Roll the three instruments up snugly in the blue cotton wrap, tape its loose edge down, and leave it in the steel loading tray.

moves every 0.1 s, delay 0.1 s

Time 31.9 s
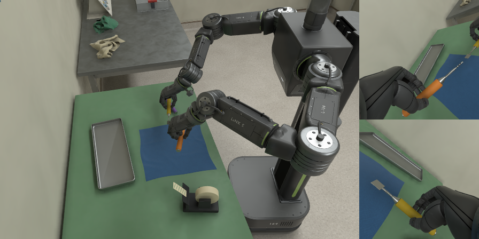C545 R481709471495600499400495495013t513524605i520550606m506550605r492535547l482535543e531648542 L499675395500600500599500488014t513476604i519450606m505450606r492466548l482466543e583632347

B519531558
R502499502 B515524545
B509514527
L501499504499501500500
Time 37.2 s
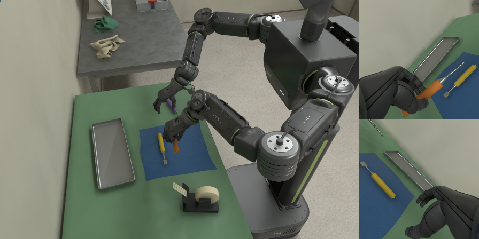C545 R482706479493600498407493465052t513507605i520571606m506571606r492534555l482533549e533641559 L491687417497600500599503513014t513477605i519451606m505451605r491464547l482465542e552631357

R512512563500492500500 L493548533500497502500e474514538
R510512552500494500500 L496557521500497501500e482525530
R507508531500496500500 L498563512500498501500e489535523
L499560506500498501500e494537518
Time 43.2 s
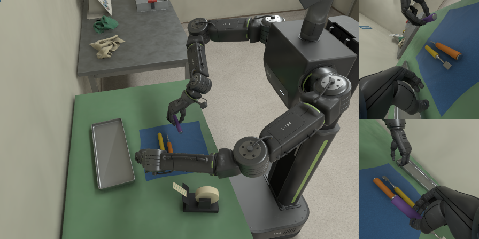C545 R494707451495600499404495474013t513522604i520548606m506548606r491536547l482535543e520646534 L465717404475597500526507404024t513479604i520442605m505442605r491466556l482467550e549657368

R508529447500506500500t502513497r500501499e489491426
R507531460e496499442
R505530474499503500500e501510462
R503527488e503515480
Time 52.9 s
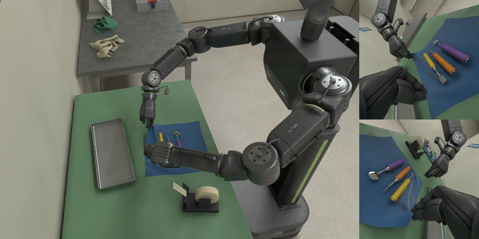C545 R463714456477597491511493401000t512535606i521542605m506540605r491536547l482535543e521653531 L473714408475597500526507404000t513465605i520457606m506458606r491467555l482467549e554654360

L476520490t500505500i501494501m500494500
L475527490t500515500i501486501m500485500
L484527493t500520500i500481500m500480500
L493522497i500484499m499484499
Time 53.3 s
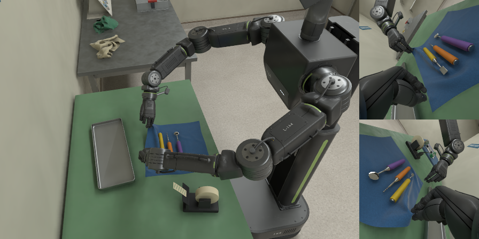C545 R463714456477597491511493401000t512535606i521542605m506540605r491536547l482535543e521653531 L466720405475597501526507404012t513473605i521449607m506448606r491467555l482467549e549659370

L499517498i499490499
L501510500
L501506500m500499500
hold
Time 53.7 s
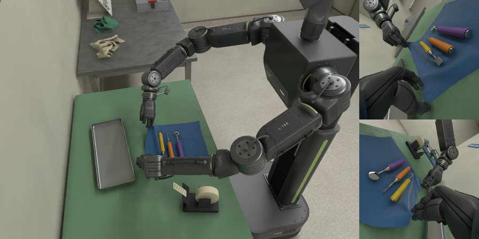C545 R463714456476597491511493401000t512535606i521542605m506540605r491536547l482535543e521653531 L465725405475597500526507404037t513485605i520436606m505436605r491467555l482467549e549661373

hold
hold
L501502501t500496500i500503500m500502501
L501502502t500494500i500506500m500504501
L500502503m500505500
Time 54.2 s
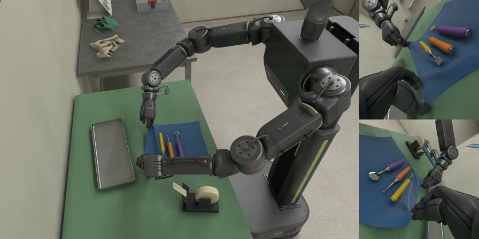C545 R463714456476597491511493401000t512535606i521542605m506540605r491536547l482535543e521653531 L465725405475597500526506404035t512485605i520437606m505437606r491467555l482467549e548661373

L500502504t501494500i500506500m500506500
L501502504t501494500i500506500m500506500
L501502504t501494500i500506500m500506500
L501502504t501494500i500506500m500506500
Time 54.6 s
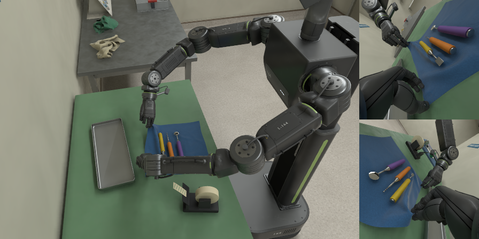C545 R463714456476597491511493401000t512535606i521542605m506540605r491536547l482535543e521653531 L465725406475597500526506404023t511480605i520445606m505444606r491467555l482467549e548661373

Lt501494500i500506500m500506500
L501501504t501493500i500506500m500506500
L501501503t501493499i500507499m500506499
L501502503t501493499i500507499m500506499
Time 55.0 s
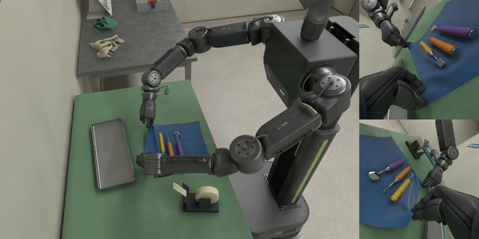C545 R463714456476597491511493401000t512535606i521542605m506540605r491536547l482535543e521653531 L464725407475597500526507404009t512473605i520452606m505451606r491467555l482467549e548661374

L501502502t501494500i500506500m500506500
Li500505500m500505500
L502500501t500495500i500505499m500505500
L507494501t500493500m500505500
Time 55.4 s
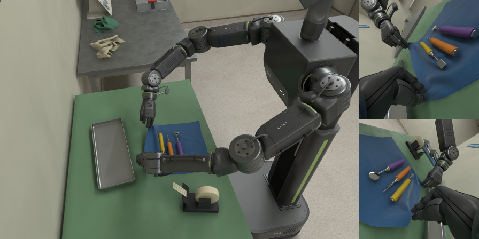C545 R463714456476597491511493401000t512535606i521542605m506540605r491536547l482535543e521653531 L464725408475597500526507404000t512468605i520458606m505458605r491467555l482467549e548661374

L512486500t500492499
L516480500t501492498i499503499m500502499e510485472
L517477500t502486496i497506498m499506497r500499499
L518477501t502481493i496508496m499508495r500500497l501500498
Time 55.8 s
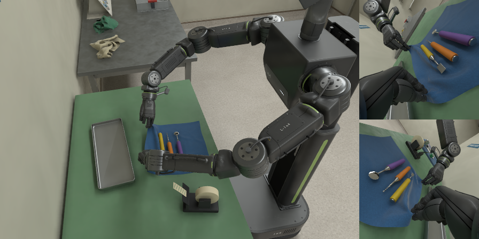C545 R463714456477597491511493401000t512535606i521542605m506540605r491536547l482535543e521653531 L468721408475597500526507404000t512467606i521459605m505460606r491467555l482467549e551657365

L517479501t502480493i496509496m499509495
L512486501r500500498
Lr500500498l501500498
Lr500500498
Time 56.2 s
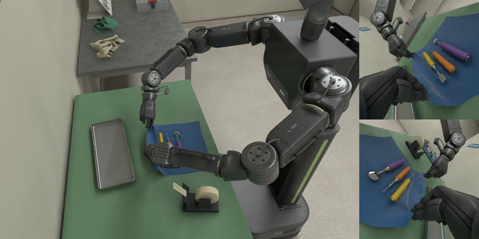C545 R463714456477597491511493401000t512535606i521542605m506540605r491536547l482535543e521653531 L473714408475597500526507404000t512465606i520458606m505461606r492466552l482467547e554654360

Lr500500498l500500498
Lr500500498l500500498
Lr500500498
R503500501 L503500501r500499498l500499498
R512500502 L512500502
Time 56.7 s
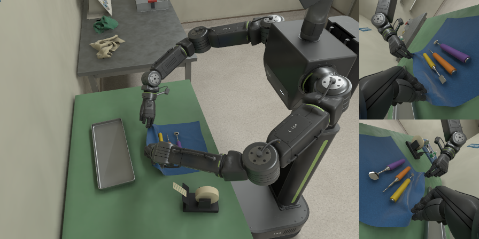C545 R463714456476597491511493401000t512535606i521542605m506540605r491536547l482535543e521653531 L473714408475597500526507404000t512465606i520458606m505461606r492467549l482467545e554654360

R524500505 L522499504r500499499
R533500506 L531499505r500499499l500499499
R536500507 L534499506
R536501506e508492523 L534502506r500499499e516492481
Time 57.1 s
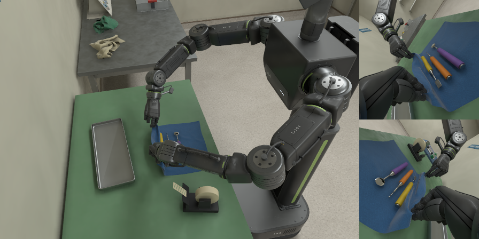C545 R471714458476597491511493401000t512535606i521542605m506540605r491536547l482535543e523652539 L480714409475597500526507404000t512465606i520458606m505461606r492465548l482466543e559652354

R535503506e508493521 L533504506
R534506506e508494519 L532506506r499499499
R533508506e507497515 L531508506
R531509506 L529509505
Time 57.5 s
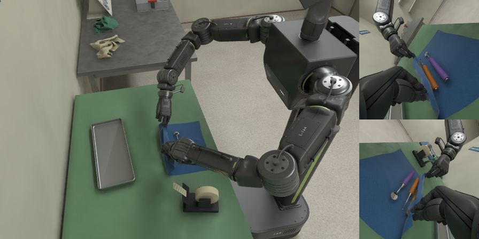C545 R483715460476597491511493401000t512535606i521542605m506540605r491536547l482535543e526649546 L491715411475597500526507404000t512465606i520458606m505461606r491464547l482465543e564650348

R529509505 L527510505
R527510505 L524509505
R524509504 L522509504
R522509504 L520508504
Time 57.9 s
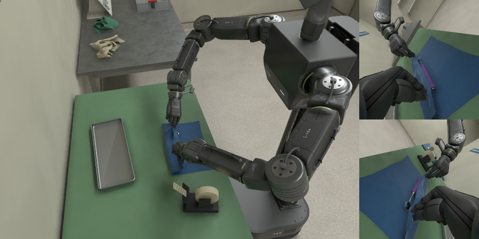C545 R492718462476597491511493401000t512535606i521542605m506540605r491536547l482535543e529649550 L500718413475597500526507404000t512465606i520458606m505461606r491464547l482465543e568650345

R519507503 L518507503
R514505502 L513505502
hold
hold
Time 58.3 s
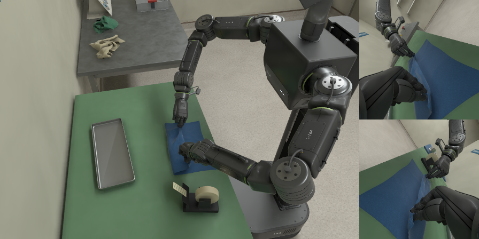C545 R498720463476597491511493401000t512535606i521542605m506540605r491536547l482535543e530650552 L506720414475597500526507404000t512465606i520458606m505461606r491464547l482465543e570650344

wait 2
Lm499507496
Rt502510496i499497498m500500498r500500501l500500501 Lt502490496i500504498m500500498r500500501l500500501
Rt501494499i501510501m500512500r500498505l501498504 Lt501506499i501489501m501486501r501501505l501501504
Rt501484499i499519500m500518500l501498504 Lt501517499i501482500m501479500r501503506l501503505
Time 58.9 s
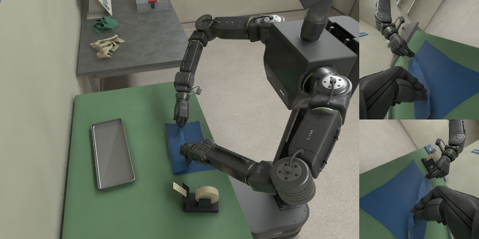C545 R498720463477597491511493401000t511534606i521541605m506542605r491536548l481535543e530650552 L506720414475597500526507404000t512465605i521457606m506459606r491464547l482465543e570650344

Rt501481499i500521501m500518501r500498506l501498505 Lt500520499m500483500r500501506l501501505
Ri499515498m499512500 Lt500514499i499488499m499489499l500500503
Rt500494500i499506499l500500503 Lt500506500i499495500r500500503l500500502
Rr500500502 Li499498500
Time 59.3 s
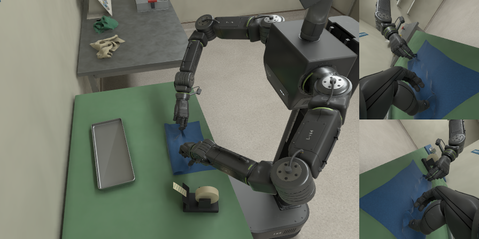C545 R498720463477597491511493401032t512517604i520562606m505561605r492533554l482533549e530650552 L506720414475597500526507404031t513483604i521439605m506440605r492466554l482467549e570650344

Rl500500501 Lm500499500l500500501
hold
R501500501 L501499500
R501492501 L501492500
R503484501500500499500 L503484500500500499500
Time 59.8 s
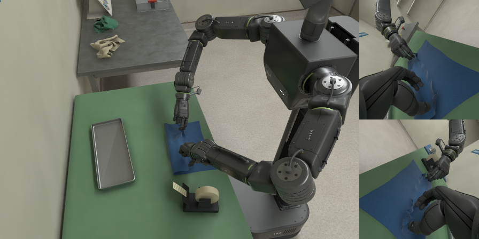C545 R498720463477597491511493401033t512516605i519562606m505562605r492533556l482533550e530650552 L506720414475597500526507404033t513484605i520438606m505438605r492466556l482467550e570650344

R509481503501500493500 L511481501502500494500
R518485505501500487500 L521484502503500488500
R523491507502500482500e502494505 L528491502504500483500
R526497508502500480500e502496504 L531495502505500481500e505496496
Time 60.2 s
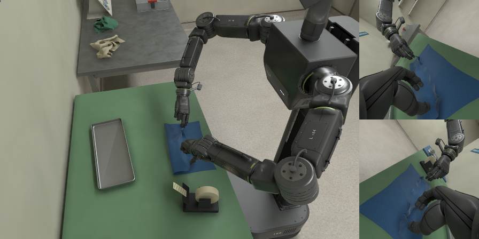C545 R502714464486599492510493401033t512516605i519562606m505562605r492533556l482533550e531647554 L510714415483599502526507404033t513484605i520438606m505438605r492466556l482467550e572648342

R527500509502500480500 L531499502505500480500e504498497
R527502509502500480500 L531502502506500480500e504501498
R527507509502500480500 L531508502505500480500
R525511508502500480500 L530513501505500481500
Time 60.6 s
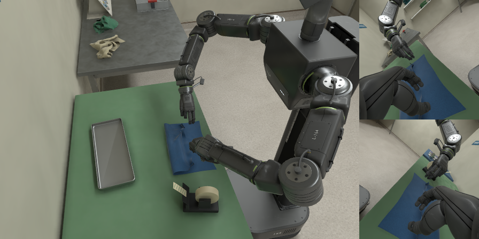C545 R512714467509599495509494401033t512516605i519562606m505562605r492533556l482533550e532647556 L521714416507599509528507404033t513484605i520438606m505438605r492466556l482467550e574648341

R518510505501500486500 L521512501503501487500
L511507500502500493500
hold
hold
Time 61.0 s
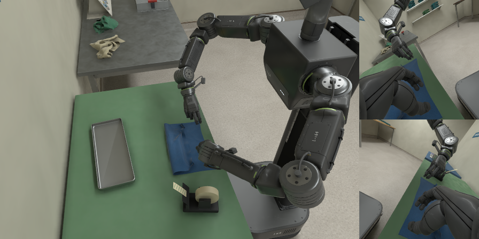C545 R518717469524597496508494400033t512516605i519562606m505562605r492533556l482533550e533649556 L528717416521597513529506404033t513484605i520438606m505438605r492466556l482467550e574650341

hold
R501513501 L501512500
R502524501 L502523501
R502528501 L502527501
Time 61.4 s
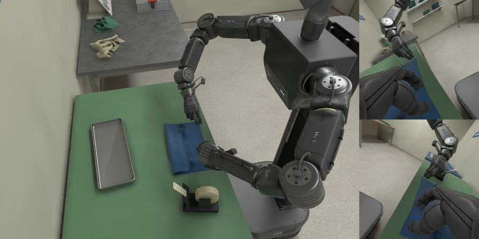C545 R518720469524597496508494401033t512516605i519562606m505562605r492533556l482533550e533651555 L529720416522597513529506405033t513484605i520438606m505438605r492466556l482467550e574651342

R501522500 L501523500
R501513500 L501513500
L501506500
hold
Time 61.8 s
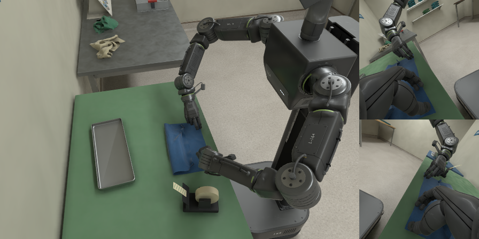C545 R518725469524597496508494400033t512516605i519562606m505562605r492533556l482533550e533654554 L529725416521597513529506405033t513484605i520438606m505438605r492466556l482467550e574654343

hold
R501503499t500504500i500496500m500498501 L501502501t500496500i500504500m500503500
R501503498t500506500i500494500m500496501 L501503502t500494500i500506500m500505500
R501503497i501494500m500495500 L500503504i500506500
R501503496t500506500i500494500m500494500 L500503504t499495500i500506500m500505500
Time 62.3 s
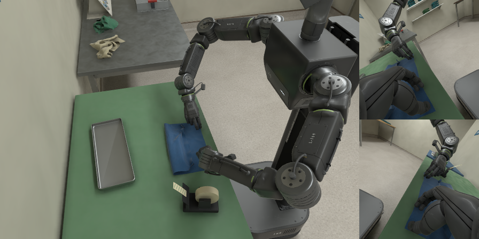C545 R518725469524597496508494400027t513519605i519558606m505560606r492533556l482533550e532654553 L529725416521597513529506405026t513481605i520442606m505442605r492466556l482467550e573654343

R501503496t499506500i500494500m500494500 L500503504t499495500i500506500m500505500
R501502496t499506500i500494500m500494500 L500502504t499495500i500506500m500505500
R502503497t499506500i500494500m500494500 L500502504t499495500i500506500m500505500
R502503497t499507500i500494500m500494500 L500502504t499494500i500506500m500505500
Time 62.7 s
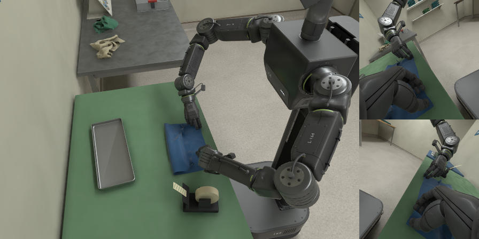C545 R518725467524597496508494400014t513525605i520551606m505553606r492533556l482533550e532654552 L528725417521597512529506405015t514476605i520450606m505448605r492466556l482467550e573655344

R502502497t499506500i500493500m500494500 L500502504t499494500i500506500m500505500
R501502497t499507499i500493499m500494499 L500502504t499494499i500507499m500505500
Rt500507499i500492498m500495500 Lt499494499i500507498m500505500
Rt500506499m500495500 Lt499495500i500506499m500504501
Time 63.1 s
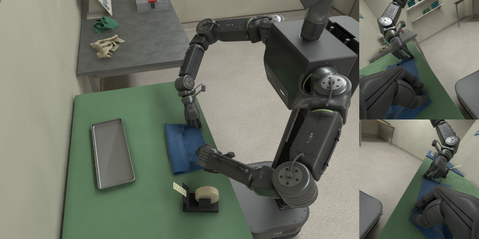C545 R518725466524597496508494401000t512532605i520543606m505546605r492533556l482533550e531655552 L528725419521597513529506405001t513469604i520457605m506454605r492466556l482467550e572655344

R501502500t500506500 Lm500504500
R501501501t500507500m500495500 L501501500t500494500i499503499m500505500
R497496501m500494500 L497496499t501492499m500506500
R494490500t501506498m500497499e496492499 L494489498t501491499e496492500
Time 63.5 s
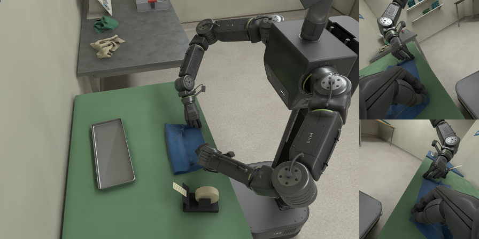C545 R518725466524597496508494401000t512533606i521541605m506543606r492533556l482533550e531655552 L528725419521597513529506405000t512468606i521460605m506456606r492466556l482467550e572655344

R490484499t501513496i498494498m499494497r500500499l500500499 L490483498t501490497i498502499m499504497r500500499
R490481499t502518495i497493497m499492496r500500497l500500498 L490480497t502485495i497505498m498507495r500500498l500500498
R489481499t501514496i497494498m499494497l501500498 L490480497t501487496i498505498m498507496r500500497l501500498
R490482499r500500497l501500498 L490481497m499508497l501500498
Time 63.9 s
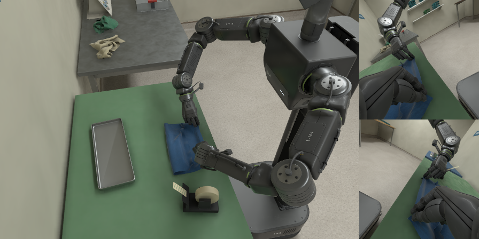C545 R515720465524597496508494401000t512534606i521540605m506544607r492533554l482533549e530651551 L524719418521597513529506405000t511466606i520460605m505456607r492466554l482467549e571651344

R493487499l501500498 L493487499r500500498l501500498
Rr500500498l500500498 Lr500500498l500500498
Rr500501498 L500499500r500500498
Rl500501499 Lr500499498l500499499
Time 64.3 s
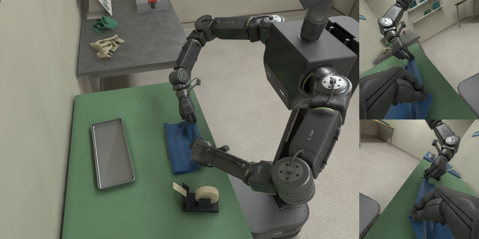C545 R512716465524597496508494401000t511534606i521541605m505544607r492533551l482533547e530650551 L522715418521597513529506405000t512465606i520462604m506456607r492467552l482467547e570650344

Rl500501499 Ll500499499
R499500500r500501499 L499499499l500499499
R490493499500501501500 L490492498499499501500r499499499
R479485496501502503500l500500499 L478483496498498503500
R469481494501504505500 L467480495497496504500
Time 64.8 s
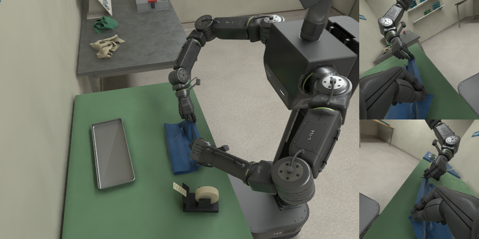C545 R510714465524597496507494400000t511534606i521541605m505544607r492535550l482534545e529649550 L520714417521597512530506405000t512465606i520462604m506456607r492465550l482466545e569649344

R464482493501505506500e490489488 L462482494497495505500e485489508
R461489493501505506500e489491485 L460489493497495505500e484493511
R460496493502506506500 L458495493497494506500t502487496m499508496e483495513
R461506493502506507500t502515495m499492496r500500499 L458505493496494506500t502486496i498504499m499509496r500499499l500500499
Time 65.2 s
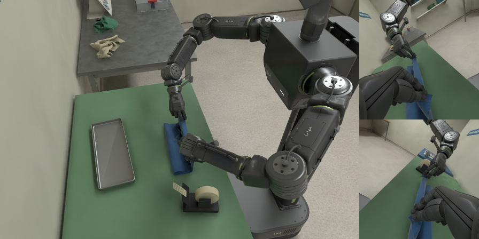C545 R497709462518598496502496400000t511534606i521541605m505544607r492535550l482534545e525646545 L506708415515598510535504406000t512465606i520462604m506456607r491465550l482466545e563646348

R462514493502506508500t502516495i497493497r500501498l500501499 L460514493496494507500t502485495i498505498m499510495r500499498l500499498
R468522494501506508500t503518494i497492497m500491495 L466523494496494507500t502483494
R475526495501507508500t503519494m500490495l500501499 L474528495496494507500t502482493i498506497m499511494
R485527497502507509500t503520493i497491496 L484530497495493507500t502481493m499512494
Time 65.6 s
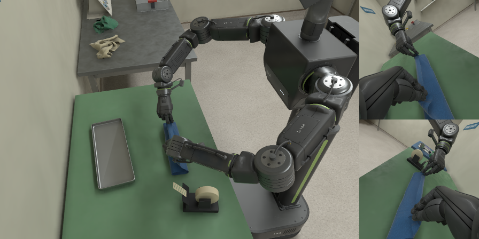C545 R484713460509600497495497400000t512534606i521541605m506544607r492536548l482535544e523649539 L492713412507600507541503409000t512464606i520462604m506456607r491464548l482465543e558649354

R492525499502508509500r500500499l500500499 L491528498495492508500
R498518500t502520493 L497519500r500499499
L500510500t501481493
Rt502518494i496493497m498490495 L501503500499499501500t501483494i497505498m496511494
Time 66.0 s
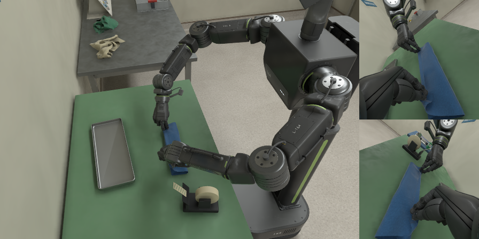C545 R481721459501600498488498401000t512535606i522540605m507544607r492536547l481535543e523651538 L489721411500600502548502412000t513464606i521462604m508456608r491464547l482465543e558652355

R501501501500500501500t501514496i496495498m498492496 Lt500487496i498503499m497509496
Rt501512496i497496498m498493496r500500501l501500501 Lt501489497i498502499r500501501
Ll501501501
L501501500i498503499r500501502
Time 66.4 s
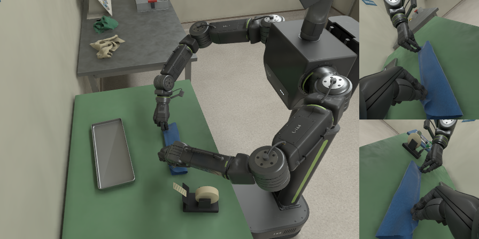C545 R481721459500600498488498401000t511535606i522541605m505544607r492536548l482535543e523651538 L489721411500600501548502412000t513464606i521461604m506455608r492464547l482465543e558652355

Rm500493497r500500501l500499501
R499501500 L500501500l500500501
R497501499 L497501499
R495502499 L495502499e496499504
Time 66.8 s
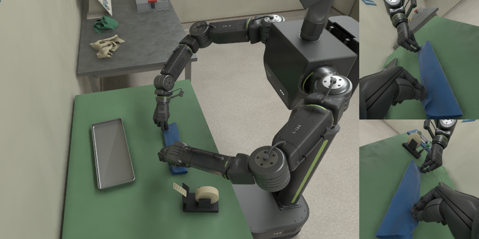C545 R480721459500600498488498401000t512535606i522541605m506544607r492536549l482534544e523651538 L489721411499600501548502412000t513464606i521461605m506456608r492465549l482466544e558652355

R494502499 L493503499
R494503499 L494502499
hold
hold
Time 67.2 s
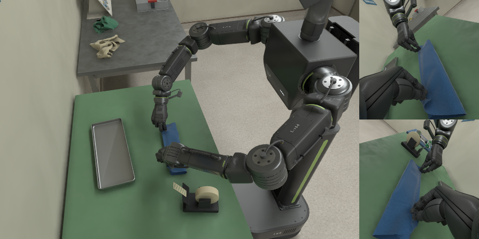C545 R478722459500600498488498401000t512535606i522541605m506544607r492536549l482534544e522652536 L486722411499600501548502412000t513464606i521461605m506456608r492465549l482466545e556652356

hold
hold
hold
Rt501509497i498497499m499495497r500499501l500500501 Lt500492497i499501499m499507496r500500501
Rt501497500i500506501m499505499l501499502 Lt500504500i501492502m499496498l500500501
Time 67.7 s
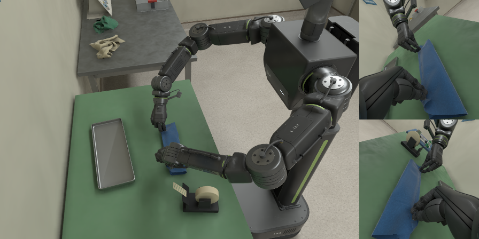C545 R478722459500600498488498401000t512535606i522541605m506544607r492535549l482534544e522652536 L486722411499600501548502412000t513464606i521461605m507456608r492465549l482466545e556652356

Rt501484500i500517501m499516499r500499505l501499504 Lt500514500i501480502m499484498r500502503l501502503
Rt501480499i500522501m499519499r500500504 Lt501518499i500475501m499481498r500502504
Rt500483499i500517500l500500503 Lt500519499i499482499m499484499l500501503
Ri498509499r500500502 Lt500512499i499490498m500493499
